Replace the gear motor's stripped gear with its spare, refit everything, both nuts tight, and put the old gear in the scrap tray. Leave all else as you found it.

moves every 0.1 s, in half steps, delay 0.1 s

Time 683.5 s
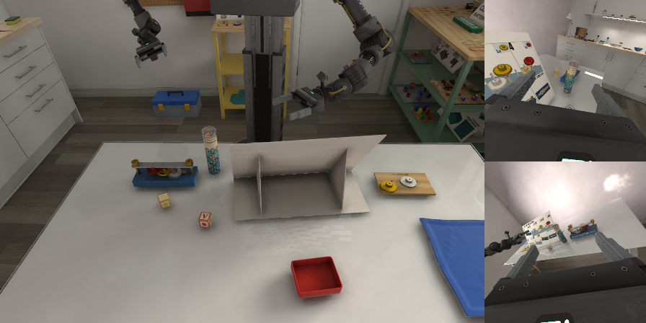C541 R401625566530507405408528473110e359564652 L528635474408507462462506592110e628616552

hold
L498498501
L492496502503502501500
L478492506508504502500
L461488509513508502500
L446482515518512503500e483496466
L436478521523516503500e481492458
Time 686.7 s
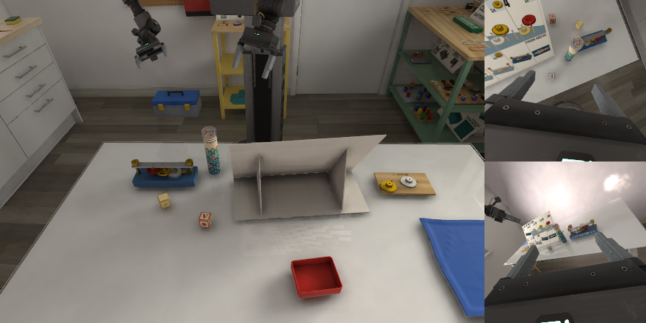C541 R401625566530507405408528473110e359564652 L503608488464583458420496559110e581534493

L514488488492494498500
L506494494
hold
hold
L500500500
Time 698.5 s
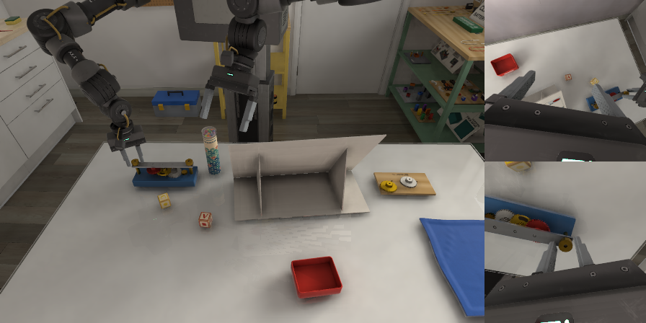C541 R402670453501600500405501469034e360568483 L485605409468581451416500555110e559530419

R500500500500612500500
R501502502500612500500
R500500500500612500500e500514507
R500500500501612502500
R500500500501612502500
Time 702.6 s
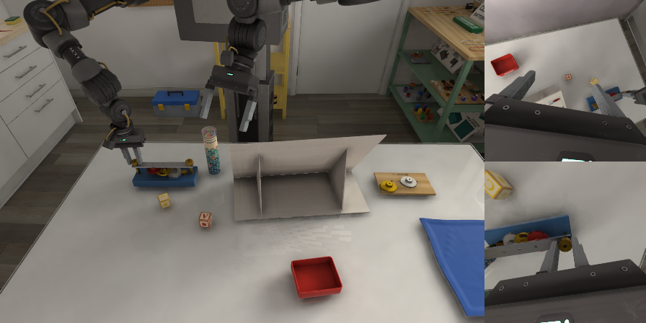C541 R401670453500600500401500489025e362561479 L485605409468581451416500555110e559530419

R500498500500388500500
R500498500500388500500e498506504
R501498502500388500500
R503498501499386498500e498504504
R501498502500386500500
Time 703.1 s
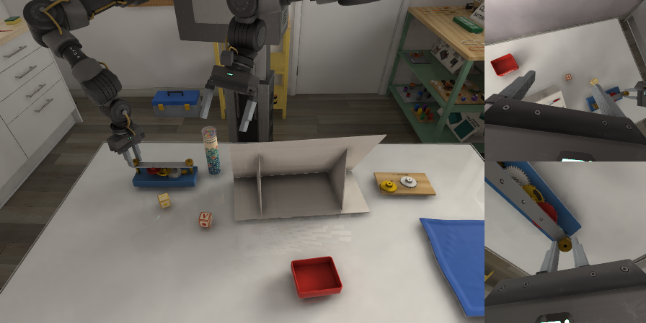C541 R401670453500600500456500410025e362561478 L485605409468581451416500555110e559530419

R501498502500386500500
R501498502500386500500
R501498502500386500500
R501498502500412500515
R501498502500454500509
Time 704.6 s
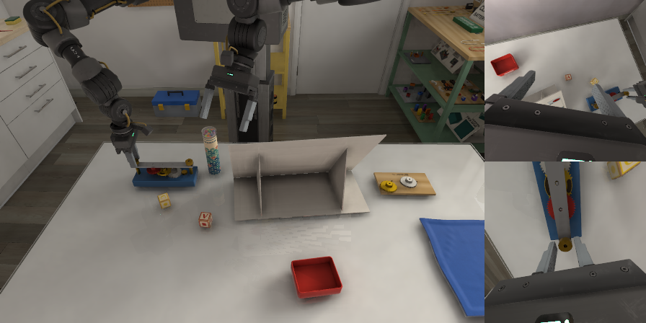C541 R401670453500600500495500400034e362560478 L485605409468581451416500555110e559530419

R501500502500612500500
R500500500500614500500e493516511
R500500500500614500500
R500500500498614501500
R501500502498612501500
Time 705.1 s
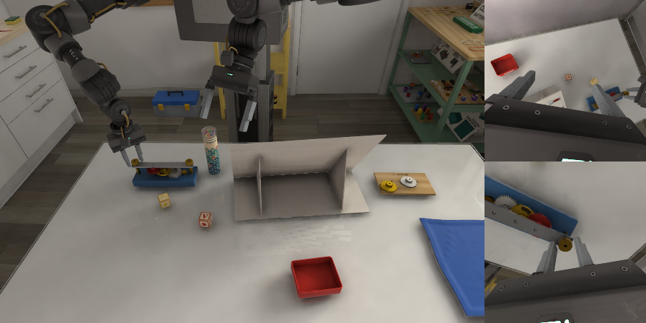C541 R401670453500600500413500451034e360565482 L485605409468581451416500555110e559530419

R500500500500612500500
R500500500500614500500e499512505
R500500500500612500500
R500500500500612500500
R500500500500614500500
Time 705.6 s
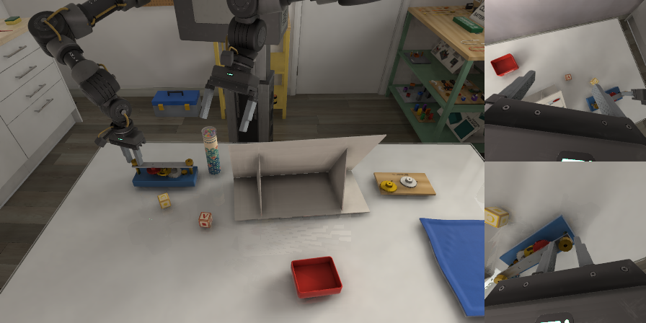C541 R401670453500600500412500547034e359570484 L485605409468581451416500555110e559530419

R500500500500612500500
R501500502500614500500
R500500500500612500500
R500500500500614500500e500512504
R500500500500612500500
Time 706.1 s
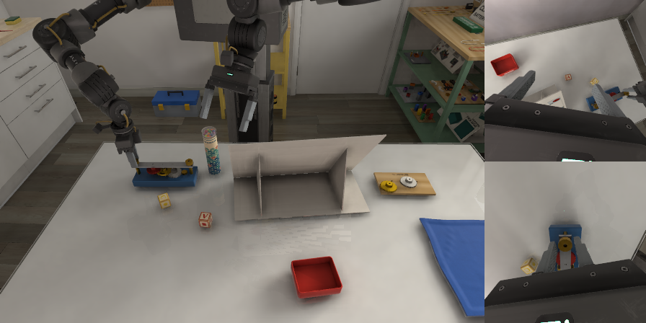C541 R401670453500600500493500600034e359575487 L485605409468581451416500555110e559530419

R501500502500612500500e502500499
R501500502500612500500
R502498499500612500500e502502499
R500500500502612499500e501496497
R500500500500612500500e500492496
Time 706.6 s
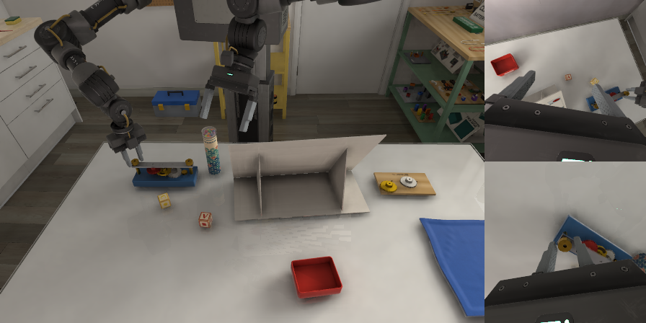C541 R401670453500600500580500559034e359577488 L485605409468581451416500555110e559530418

R500500500500590500500
R501500502500546500500
hold
R500500500
hold
hold
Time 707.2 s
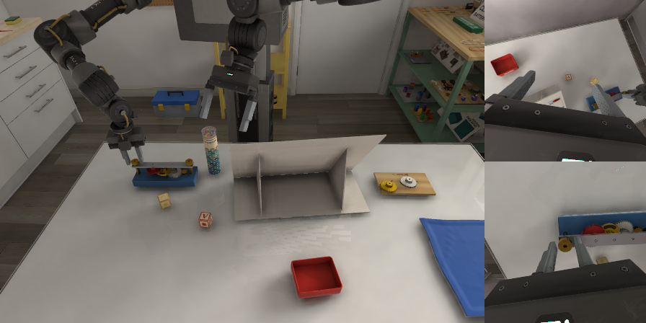C541 R401670453500600500599500513034e359576487 L485605409468581451416500555110e559530419

hold
R499500498500500500488
hold
R500500500
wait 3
R500500500500492500495
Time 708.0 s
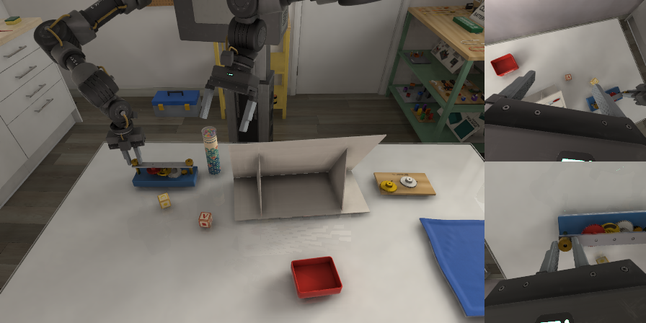C541 R401670453500600500599500513025e359576487 L485605409468581451416500555110e559530419

R500500500500456500500
R500500500500416500500
R500500500500392500500
R500500500500388500500e501480490
R500500500500388500500
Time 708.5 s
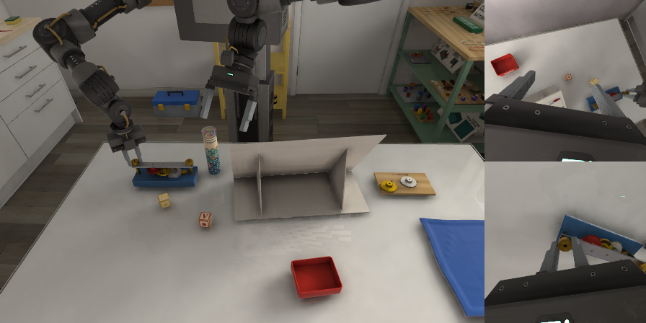C541 R401670453500600500581500559025e359575487 L485605409468581451416500555110e559530419

R500500500500386500500
R500500500500386500500
R500500500500388500500e503480489
R500500500500388500500
R499500498500388500500
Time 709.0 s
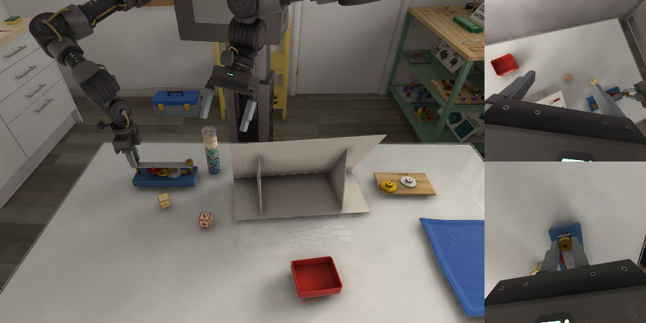C541 R402670453500600500493500600025e359570484 L485605409468581451416500555110e559530419

R499500498500386500500e505478488
R499500498500386500500
R499500498500388500500
R499500498500388500500
R499500498500388500500e510478485
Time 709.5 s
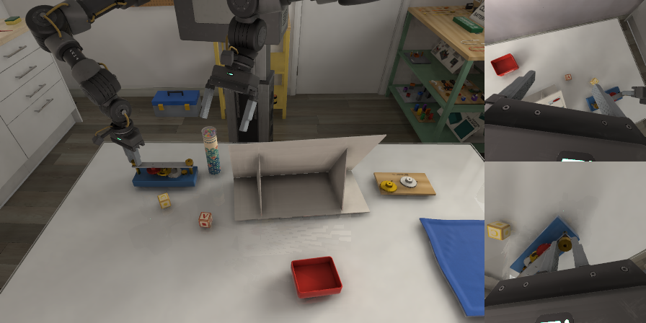C541 R401670453500600500412500547025e360565481 L485605409468581451416500555110e559530419

R501500497498386501500
R501500497498386501500
R501500497500386500500e502494496
R501500497500388500500
R502500499499388498500
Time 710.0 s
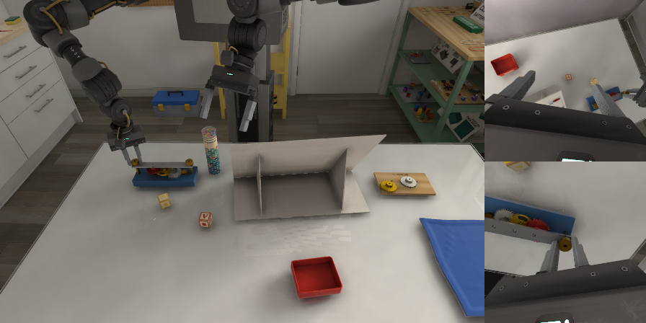C541 R401670453500600500413500451025e362561479 L485605409468581451416500555110e559530418

R502500499499386498500e500500500
R502500499500386500500
R502500499500388500500e496506505
R502500499500386500500
R502500499500386500500
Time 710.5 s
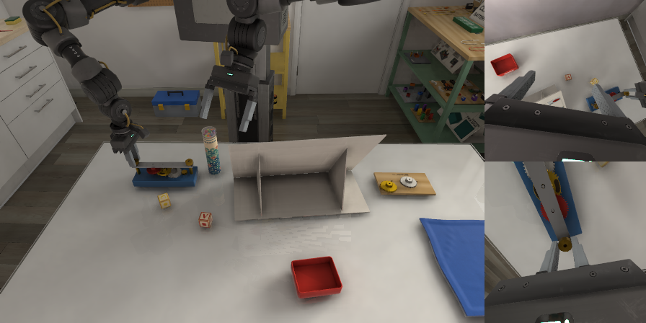C541 R401670453500600500495500400025e362560478 L485605409468581451416500555110e559530419

R502500499500394500515
R502500499500432500509
R502500499500472500500
hold
R498498501500508500500
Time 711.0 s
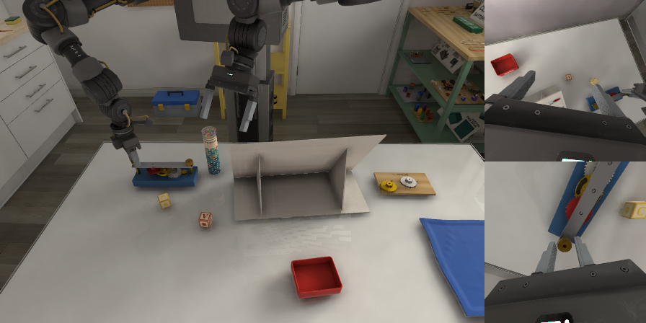C541 R402670452500600500561500421034e364558477 L485605409468581451416500555110e559530419

R499498503500546500500
R501500502500586500500
R500502500500608500500
R500500500500614500500
R500500500500614500500
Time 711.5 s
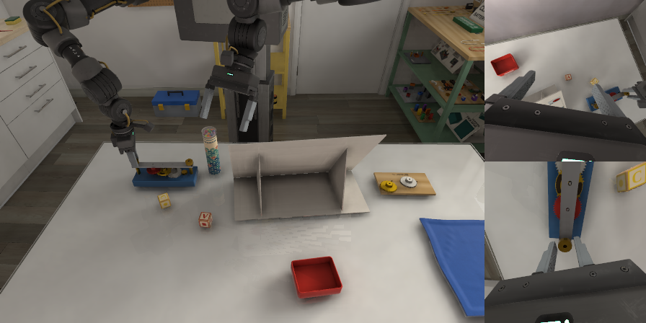C541 R402670453500600500516500401034e362561479 L485605409468581451416500555110e559530419

R500500500500612500500
R500500500500612500500
R498500501500612500500e493514511
R498500501500614500500
R500500500500612500500
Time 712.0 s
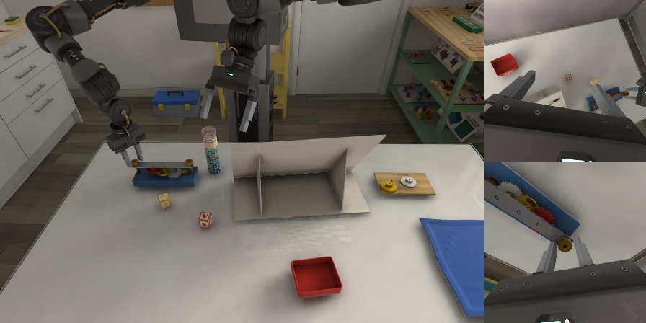C541 R401670453500600500424500435034e360566482 L485605409468581451416500555110e559530419

R502500499500614500500
R501500502500614500500
R500500500500614500500
R500500500500612500500e500516507
R500500500501614502500
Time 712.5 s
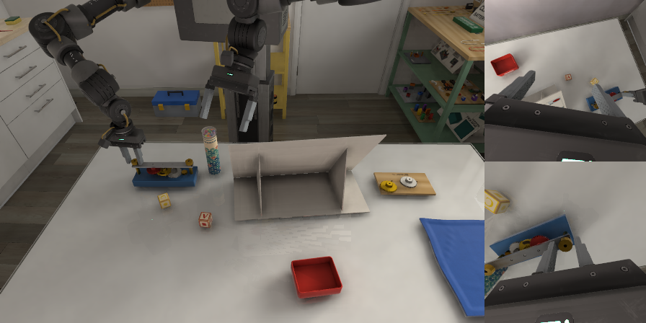C541 R401670453500600500404501528034e359571485 L485605409468581451416500555110e559530419

R500500500500612500500
R500500500500614500500
R501500502500614500500e500512504
R501500502500612500500
R502500499500612500500
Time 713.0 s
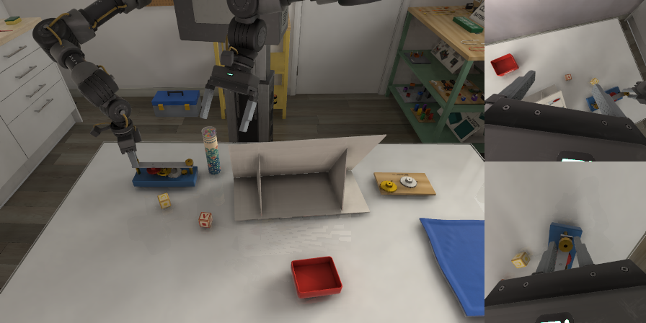C541 R401670453500600500474500596034e358575487 L485605409468581451416500555110e559530419

R500500500500614500500e502500499
R500500500500612500500
R500500500500612500500e501492495
R501500502500612500500e501494495
R502498499500612500500
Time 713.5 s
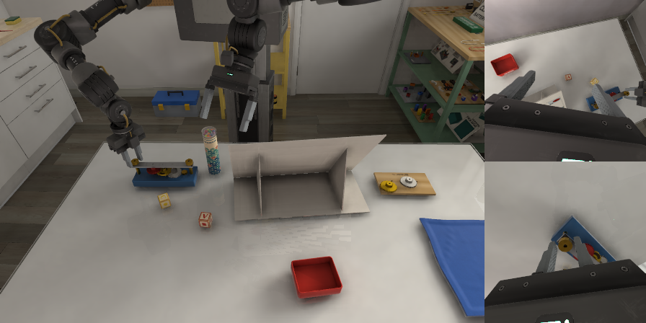C541 R401670453500600500567500574034e359576488 L485605409468581451416500555110e559530419

R500500500502606499500e501504502
R498500501502570499500
R500498500500528500500
hold
hold
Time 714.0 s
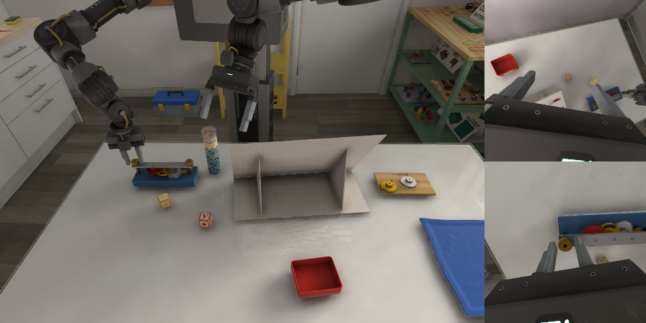C541 R401670453500600501599500513034e359576487 L485605409468581451416500555110e559530419

hold
R500500500500500500488
hold
hold
hold
R500500500500476500500
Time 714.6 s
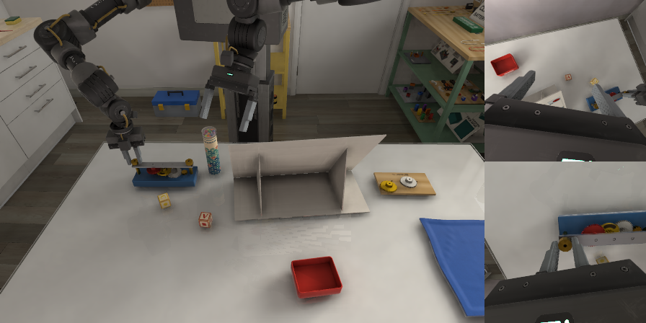C541 R401670453500600500599500513025e359576487 L485605409468581451416500555110e559530419

R500500500500432500495
R500500500500400500500e501482490
R500500500500388500500
R500500500500388500500
R500500500500388500500e501480490
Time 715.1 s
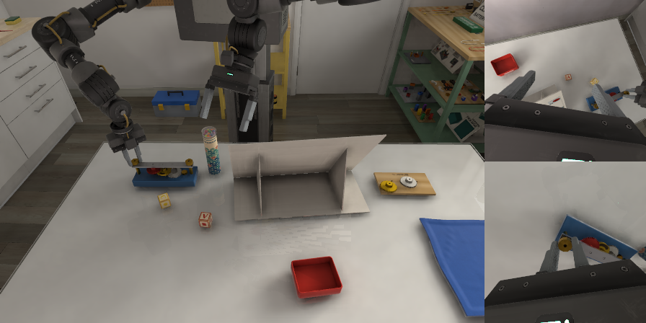C541 R401670453500600500574500567025e359574486 L485605409468581451416500555110e559530419

R500500500500386500500
R500500500500386500500
R500500500500386500500
R500500500500388500500e503478489
R500500500500388500500
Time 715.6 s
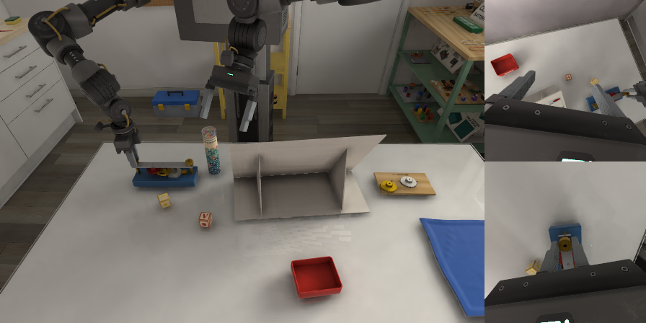C541 R401670453500600500483500599025e359569484 L485605409468581451416500555110e559530419

R500500500500388500500
R500500500500388500500
R500500500500386500500e506476487
R500500500500386500500
R500500500500386500500
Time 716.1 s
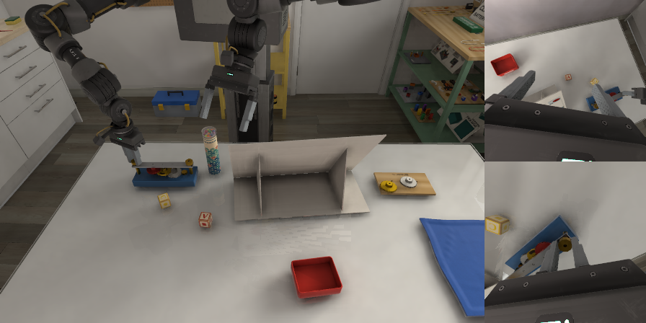C541 R401669453500600500408500539025e361564481 L485605409468581451416500555110e559530419

R502500499500386500500
R502500499500388500500
R502500499500388500500e502494496
R502500499500388500500
R502500499500386500500e498506504
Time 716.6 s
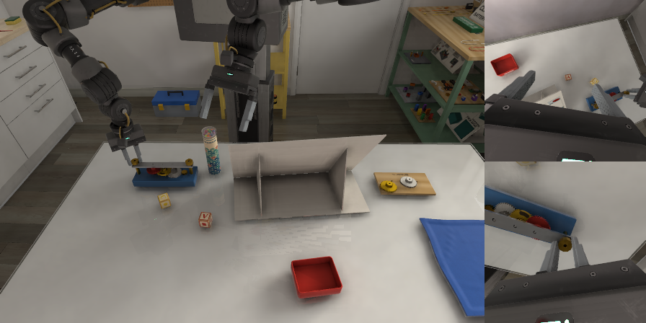C541 R401669453500600500418500443025e362560478 L485605409468581451416500555110e559530419

R502500499500386500500
R502500499500388500500e498506504
R502500499500388500500
R502500499500386500500
R502500499500386500500
